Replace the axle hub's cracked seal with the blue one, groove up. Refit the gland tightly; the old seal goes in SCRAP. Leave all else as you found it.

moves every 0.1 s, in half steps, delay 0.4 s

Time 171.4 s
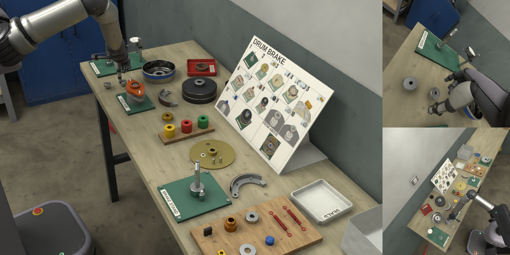C535 R433707631500600500508500600060t513497605i517583606m504556599r492534556e430605561

hold
R497502501501498498500t500508501i500488501m500489500
R497506501t500511501i500484501m500488500
R497510501t500514501i500486501m500488500
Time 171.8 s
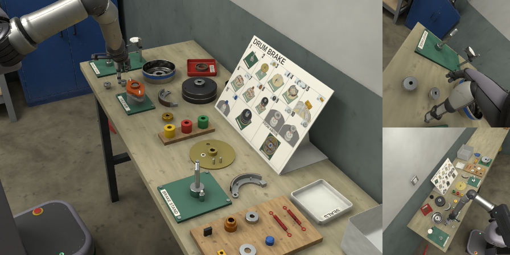C535 R433707631500600500508500600080t513490603i520589604m505587605r492534556e430605561

R499512502t500512500i500487500m500488500
R499514502t500512500i500495500m500488500
R499514502t500505500i500495500m500495500
R499514502t500505500i500496500m500495500
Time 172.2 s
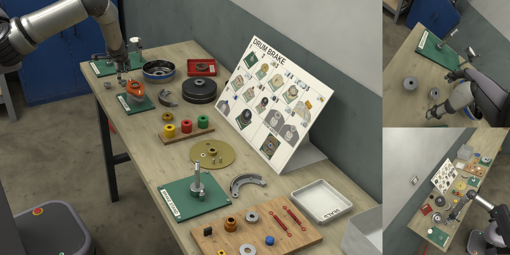C535 R433707631500600500507500600066t513499605i520576605m505579605r492534556e431606561

R499514502t500504500i500497500
R498516499t500499500i500499500m500499500
R498516499t500504499i500497499m500497499r500500499
R498514499t500502500i500499500m500499500r500500499
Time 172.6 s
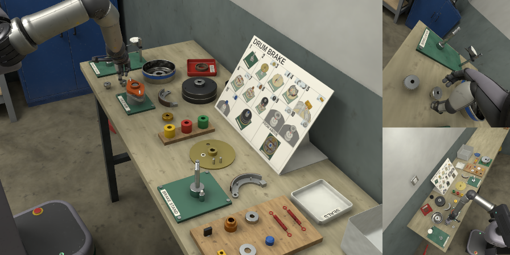C535 R433710631500600500507500600044t513510605i520566605m505567605r492534556e431608561

R497510501t500507500i500497500m500497500
R497506501t500500501i500501500m500501500r500500501
Rt500499500r500500501
Ri500502500
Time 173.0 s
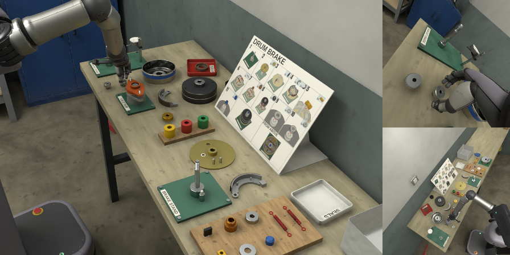C535 R433712631500600500507500600038t513513604i520564605m505564605r492534555e432611562

R498500499
hold
hold
hold
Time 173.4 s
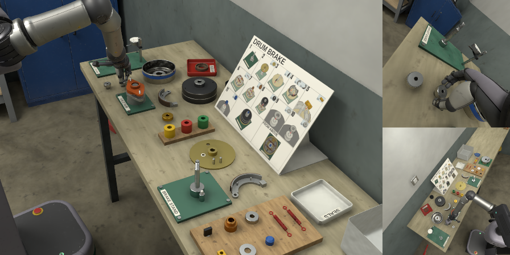C535 R433714631500600500507500600038t513514605i520565605m505565605r492534556e432612562

Rt500505500i500496500m500496500
hold
Rt500505500i500495500m500496500
Rt500505500i500496500m500496500
Rt500504500i500496500m500496500
Rt500504500i500496500m500496500
Rt500499500i500496500m500496500
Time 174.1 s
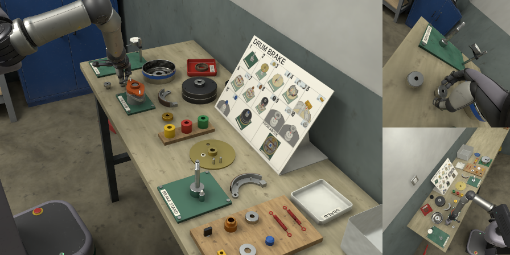C535 R433714631500600500507500600030t513518605i520561605m505561605r492534556e432612562

Rt500501500i500499500m501500500
Rt500508498i499498499m500498499r500500499
Rt501516496i499495499m500496499r500500497
Rt502519494i499493498m500493497
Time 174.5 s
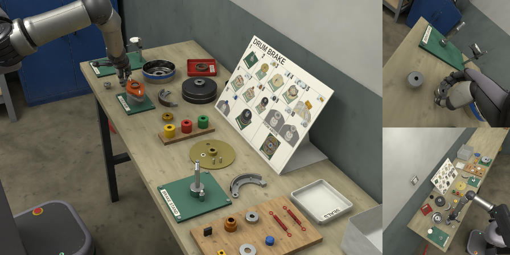C535 R433714631500600500507500600023t513521605i520557605m505557605r492534556e432612562

Rt502516495i499492498
Rt502516495i499490497m500491497r500500498
Rr500500498
Rr500500498
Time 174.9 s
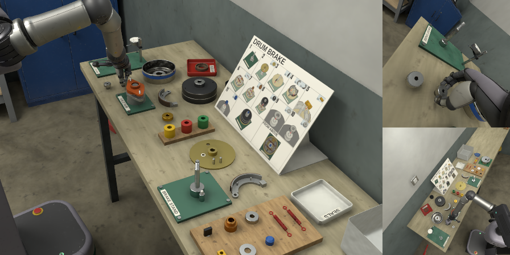C535 R433714631500600500507500600021t512523604i520557605m505557605r492534554e432612562

hold
Ri498491498r500500498
hold
R497496501
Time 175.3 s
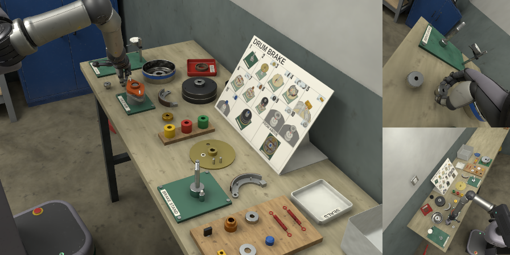C535 R433714631500600500507500600020t513524604i521557605m505557605r492534551e432612562

R497484501r500501498
R497466501500498500500
R498432499500482500500
R499402497500460500500
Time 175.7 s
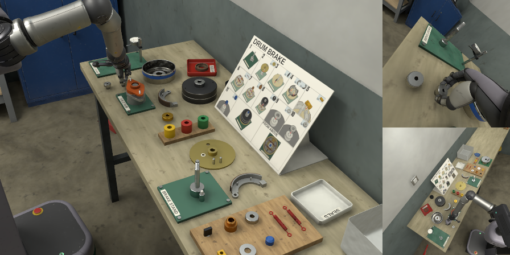C535 R433714631500600500507500600020t513524604i520557605m505557605r492534549e432612562

R504380489500432500500r500501499e480426466
R513378473500408500500e487442458
R529400444500388500500e502474450
R545430414500376500500
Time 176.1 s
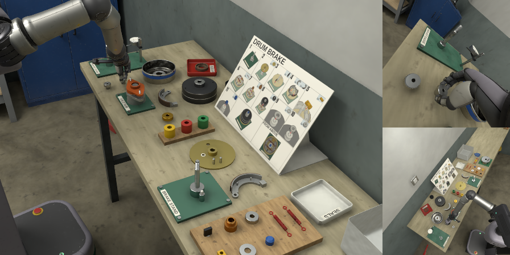C535 R433708631500600500503500600020t513524604i520557605m506557605r492535548e430605560

R557460390498368499500
R563482378498364499500
R566494376498364499500
R566500376497370501500
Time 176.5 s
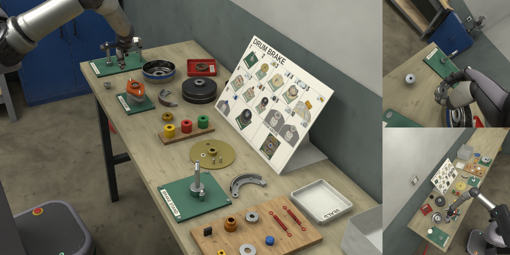C535 R436689625501600501447500585020t513524604i520557605m506557605r492536547e430599553

R563506380497384501500
R557512390497400501500
R541524419497426501500
R523532451498452499500
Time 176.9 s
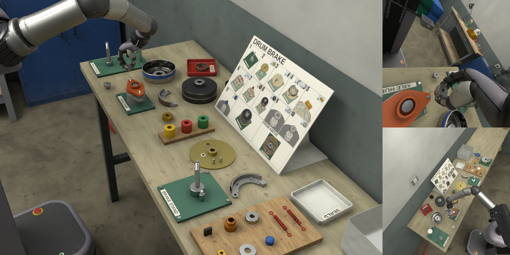C535 R446686608501600501406500535020t513524604i520557605m506557605r492536547e434606550

R507528477498474499500
hold
hold
R498500499
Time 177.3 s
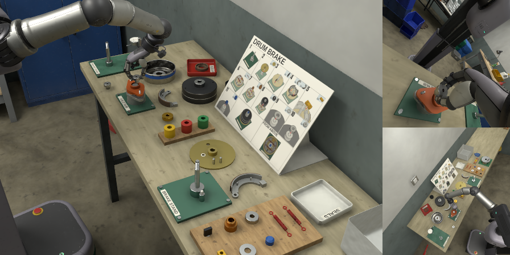C535 R455689591500600501401500483020t513524604i520557605m505557605r492536547e435610550

hold
hold
R499506502
R501514503
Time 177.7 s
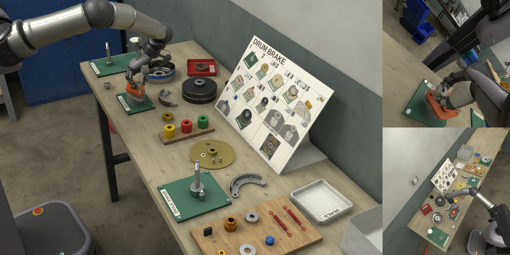C535 R455692590500600500403500475020t513524604i520557605m505557605r492536547e435611551

R499522502
R496522501500502500500
R494516500500512500500t503516495
R496508501500526500500
R496502501500552500500
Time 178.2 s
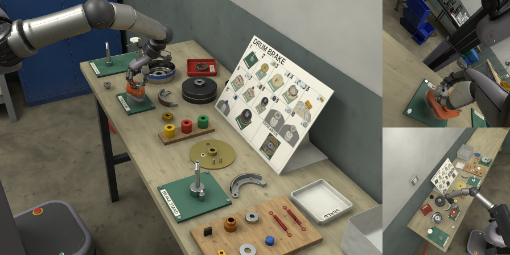C535 R456693590500600500403500475020t513524604i520557605m505557605r492536547e436613552

R496500501501576498500
R496500501501608498500
R496500499500634500500
R497500501500650500500e489458398
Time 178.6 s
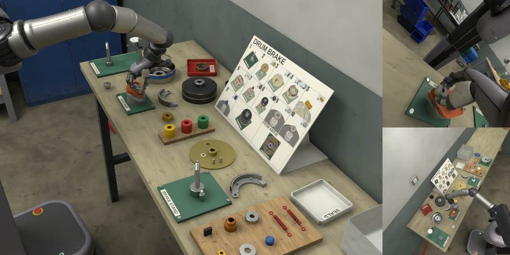C535 R456696590500600500401500483020t513523604i520556605m505556605r492536547e436614550

R497500501501658503500
R496500501502660501500
R496500501502660501500
R495500503502660501500
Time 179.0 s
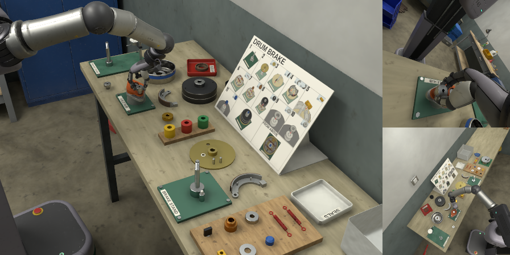C535 R456696590501600500409501541020t514523604i520556605m505556605r492536547e436609537

R497500503502660501500
R497500503502660501500
R497500501500660500500e481454544
R497500501499658502500
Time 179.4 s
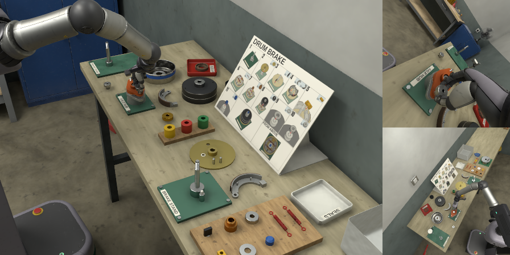C535 R456696590501600500473500596020t513522604i520556605m505555605r492536547e431601524

R497500501497658501500e493476590
R497500501497658501500
R497500501498660499500
R497500501498660499500e497514611
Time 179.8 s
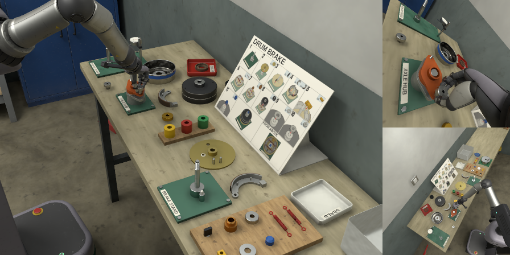C535 R455696590500600501558499582020t512521604i520554605m505555605r492536547e428593528

R497500501498660499500
R497500503498658499500
R497498503500658500500
R497498503500658500500
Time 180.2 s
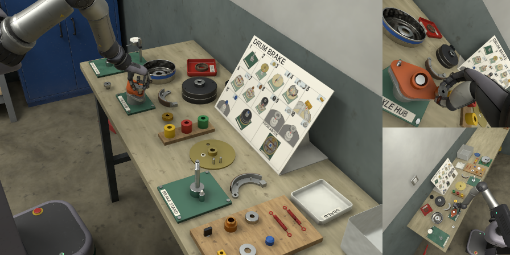C535 R456696590499600501600500508020t512521604i520555605m505555605r492536547e427591545

R497496503499660502500
R497496503499660502500
R497494503501660503500
R497494503502658501500
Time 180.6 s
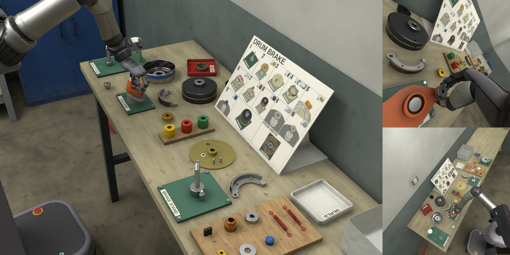C535 R456696589501600500570500428020t513521604i520555605m505555605r492536547e428598557

R497492503502654501500
R499492504500636500500
R499492504500612500500
R499494502500572500500
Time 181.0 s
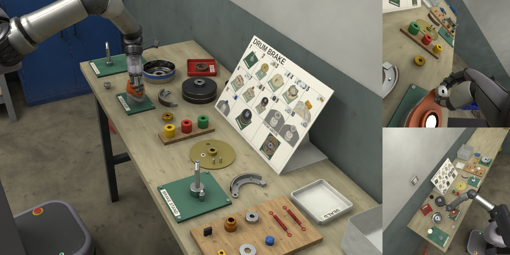C535 R455696589500600500489500401020t513522604i520555605m505555605r492536547e432608560

hold
R497494501
hold
hold
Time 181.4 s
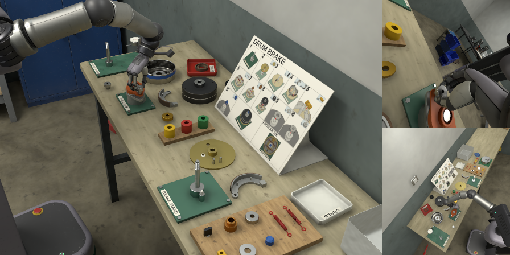C535 R455696590500600500425500434020t513522604i520555605m505555605r492536547e434614557

hold
R497496501500494500500t502509498i500496499m499496499
R497500501500482500500t500499500i500499500m500499500
R497500501500460500500t500498500i500501500m500501500
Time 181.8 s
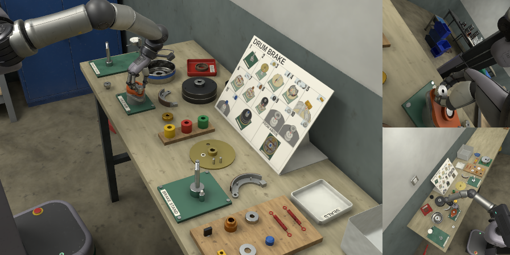C535 R455696590500600500419500442020t513522604i520556605m505556605r492536547e435614556

R497500501501434498500t500497500i499503500m501503500
R497500501501400498500t500497500i500504500m500504500
R497500501501370498500t500495500i500506500m500506500r500499502
R497498501498350499500i500504500m500504500r500499504
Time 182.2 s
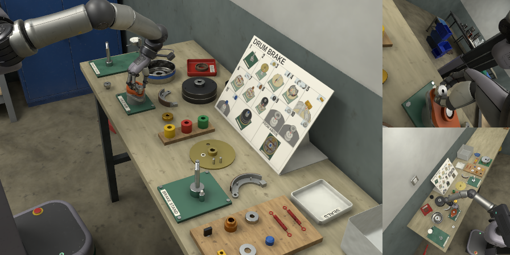C535 R455696590500600500424500435023t513521605i520557606m505557606r492536547e434614557

R496496501498342499500r500498505
R496496499498340499500t500499500r500499505
R498498499500340500500r500500504
R498498499500340500500r500500503
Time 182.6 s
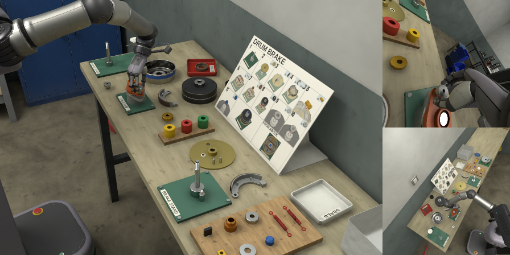C535 R456696590500600501477501403034t513516605i520563606m505562606r492535549e432609560

R497498501500340500500
R496498501498340499500r500500501
R495498503498340499500
R495498503500340500500
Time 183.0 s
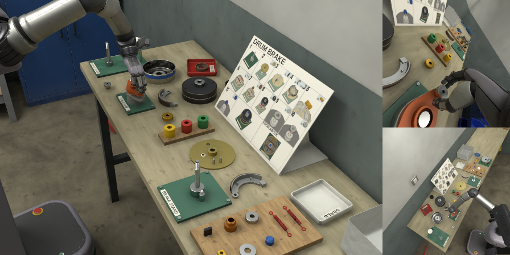C535 R456696590500600501561500421035t513515605i520563606m505563606r492534554e429600556

R495498503500340500500
R496498501500338500500
R494498500501338498500
R496498501501338498500
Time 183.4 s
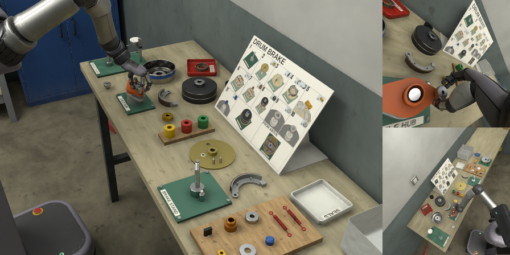C535 R456696590500600500600500497035t513515605i520563606m505563606r492534555e428593544

R496500499501340498500
R499500497500340500500
R497500497498340499500e527552494
R499500497498338499500
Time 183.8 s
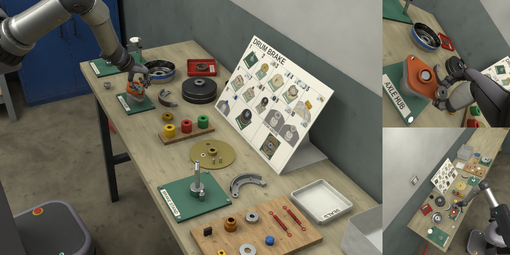C535 R455696590500600500565500576035t513515605i520563606m505563606r492534555e428593528

R497498497498338499500
R496498499499338502500e531556578
R496498499499340502500
R496498501499340502500
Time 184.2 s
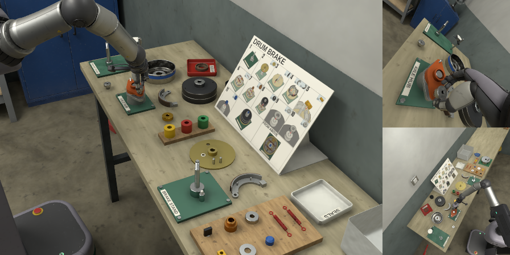C535 R455696590501600500481500598035t513515605i520563606m506563606r492534555e431600525

R496498501499344502500
R496496501499362502500
R496496501499388502500
R496496501499428502500
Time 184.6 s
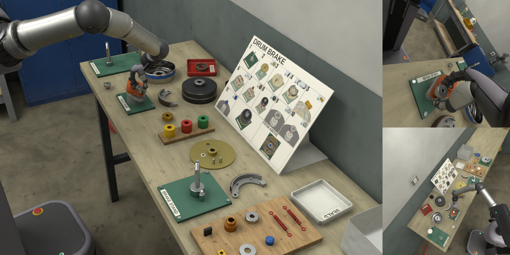C535 R456696590501600500412501547035t513515605i520563606m506563606r492534555e436609538

hold
hold
hold
hold
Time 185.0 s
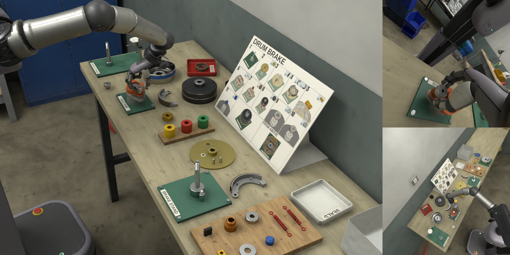C535 R455696590500600500402500481035t513515605i520563606m505563606r492534555e436613551

R497500501499502497500t500505500i500495500m500495500
R497500501499504497500i500494500m500494500
R498498499501508498500t500505500i500494500m500494500
R498498499500512500500t500505500i500494500m500495500
R498498499500520500500
